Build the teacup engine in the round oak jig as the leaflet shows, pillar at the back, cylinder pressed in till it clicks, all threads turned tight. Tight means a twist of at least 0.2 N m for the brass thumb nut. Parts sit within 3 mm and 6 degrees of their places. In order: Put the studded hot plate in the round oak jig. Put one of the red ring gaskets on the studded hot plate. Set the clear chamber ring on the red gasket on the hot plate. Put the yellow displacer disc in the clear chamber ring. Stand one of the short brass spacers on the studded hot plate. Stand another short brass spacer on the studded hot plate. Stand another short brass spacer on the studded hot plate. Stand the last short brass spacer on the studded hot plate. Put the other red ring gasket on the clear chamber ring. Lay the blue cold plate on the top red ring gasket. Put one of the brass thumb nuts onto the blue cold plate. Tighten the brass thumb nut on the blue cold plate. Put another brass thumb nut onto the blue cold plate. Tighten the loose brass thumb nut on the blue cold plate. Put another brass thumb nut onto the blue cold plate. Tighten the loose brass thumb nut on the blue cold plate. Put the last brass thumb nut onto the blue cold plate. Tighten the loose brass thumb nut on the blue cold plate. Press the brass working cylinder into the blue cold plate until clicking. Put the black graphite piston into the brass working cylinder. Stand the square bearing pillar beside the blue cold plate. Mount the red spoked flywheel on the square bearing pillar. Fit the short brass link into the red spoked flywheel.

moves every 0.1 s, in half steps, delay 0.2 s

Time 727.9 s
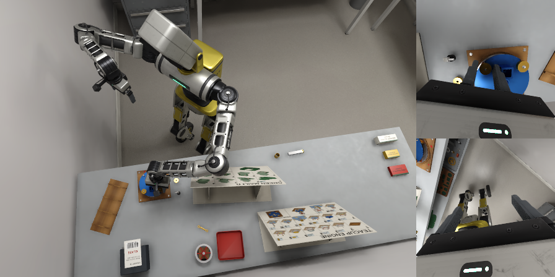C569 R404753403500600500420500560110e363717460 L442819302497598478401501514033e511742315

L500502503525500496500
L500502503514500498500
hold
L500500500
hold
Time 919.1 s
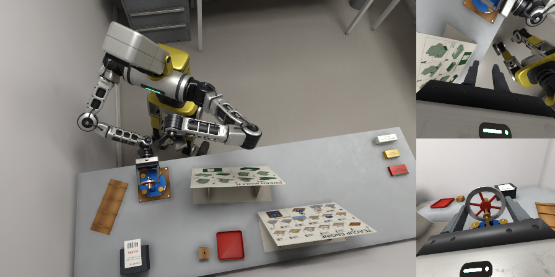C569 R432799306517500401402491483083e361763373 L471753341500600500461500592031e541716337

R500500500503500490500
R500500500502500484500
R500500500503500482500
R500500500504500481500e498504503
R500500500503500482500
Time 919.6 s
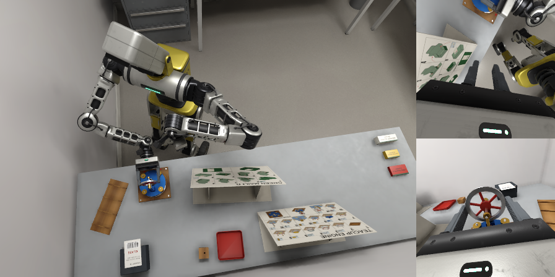C569 R432799306517499401401501483083e361765375 L471753341500600500461500592031e541716337

R500500500502500487500
R500500500502500491500
R500500500501500496500
R500500500500500497513
hold
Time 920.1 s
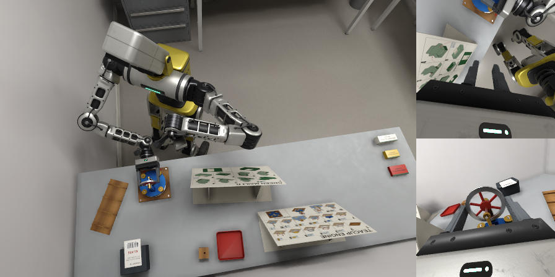C569 R431799306517500401402514484083e360766375 L471753341500600500461500592031e541716337

hold
hold
R499500504
R497500518
R495500531
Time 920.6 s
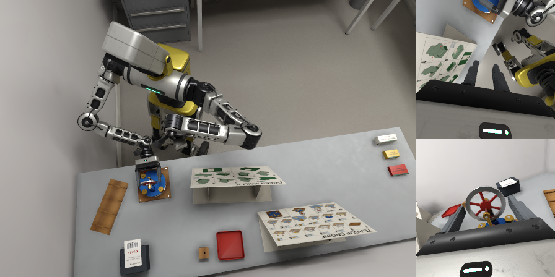C569 R431799306517499401402514484096e360766376 L471753341500600500461500592031e541716337

R493500540e486500509
R493502540e487500508
R493500532
R496500522
hold
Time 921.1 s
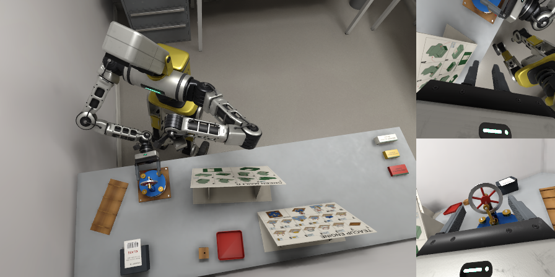C569 R430799316517500401402514483096e357767378 L471753341500600500461500592031e541717337

hold
R500500500
hold
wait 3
R498480509e494484501
R497456518e486472502
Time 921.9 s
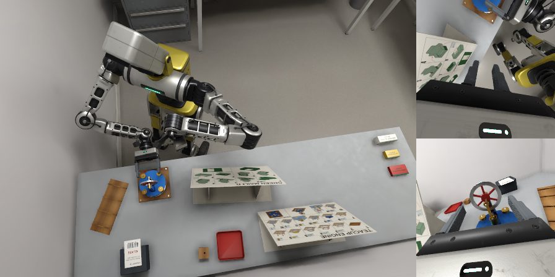C569 R430799317517499401402514483096e356767379 L471753341500600500461500592031e541716337

R497436525e479468502
R496426529e476466499
R494426528e477466501
R495434524e483468500
R497450518
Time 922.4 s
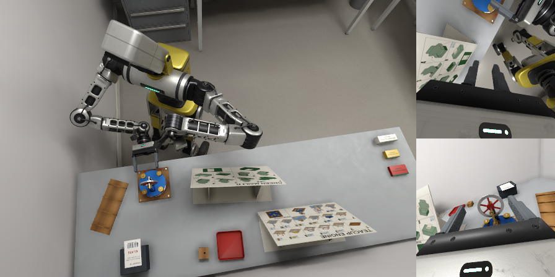C569 R428782324517500401402514483096e351758379 L471753341500600500461500592031e541716337

R499466512
R500482507
hold
hold
hold
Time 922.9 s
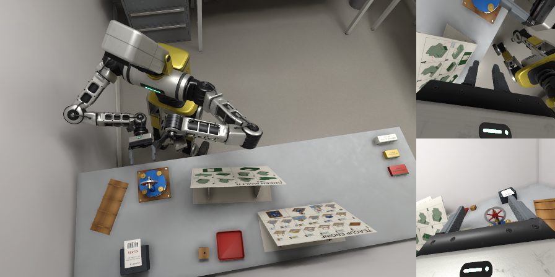C569 R428774327517500401402514483096e349755379 L471753341500600500461500592031e541716337

hold
hold
hold
hold
hold
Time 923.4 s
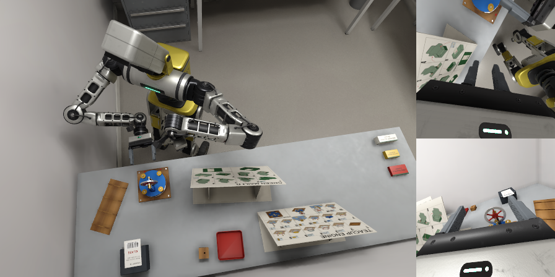C569 R428774327517499401402514484096e349755379 L471753341500600500461500592031e541716337

hold
hold
hold
hold
hold
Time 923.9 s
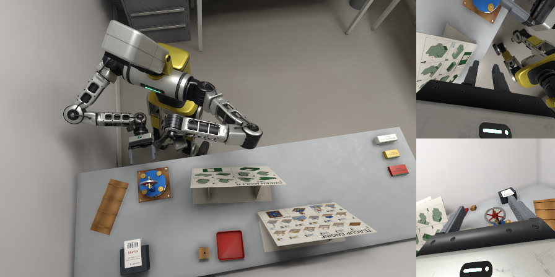C569 R428774327517499401402514484096e349755379 L471753341500600500461500592031e541716337

done
